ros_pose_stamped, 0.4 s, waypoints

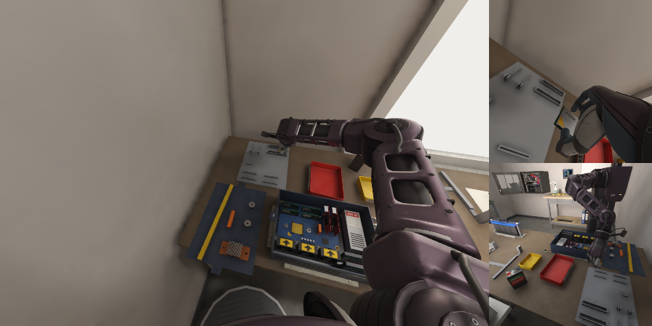R 616 -295 152, 0 0 -100, 80 -60 0, 21, tips 14 16 91, 14 61 92, 5 38 53, -8 36 47, -18 35 43. Base. Head -12 48. Camera 129 -21 661, 65 -14 -74, -21 -98 0
pose: {position: {x: 0.6157, y: -0.2950, z: 0.1519}, orientation: {x: -0.894, y: -0.448, z: 0.000, w: 0.001}}
gripper: {position: 0.0208}
thumb: {thumb_x: 0.0138, thumb_y: 0.0158, thumb_z: 0.0911}
index: {index_x: 0.0140, index_y: 0.0605, index_z: 0.0920}
middle: {middle_x: 0.0053, middle_y: 0.0377, middle_z: 0.0530}
ring: {ring_x: -0.0081, ring_y: 0.0357, ring_z: 0.0470}
little: {little_x: -0.0182, little_y: 0.0347, little_z: 0.0429}
base: {forward: 0.0000, left: 0.0000, turn_left: 0.000}
head: {pan: -0.211, tilt: 0.837}

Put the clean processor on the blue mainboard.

pose: {position: {x: 0.6164, y: -0.2932, z: 0.1523}, orientation: {x: -0.894, y: -0.448, z: 0.000, w: 0.000}}
gripper: {position: 0.0056}
thumb: {thumb_x: 0.0144, thumb_y: 0.0222, thumb_z: 0.0890}
index: {index_x: 0.0151, index_y: 0.0532, index_z: 0.0896}
middle: {middle_x: 0.0053, middle_y: 0.0378, middle_z: 0.0529}
ring: {ring_x: -0.0082, ring_y: 0.0354, ring_z: 0.0472}
little: {little_x: -0.0177, little_y: 0.0339, little_z: 0.0435}
base: {forward: -0.0371, left: 0.0057, turn_left: -0.214}
head: {pan: -0.208, tilt: 0.847}
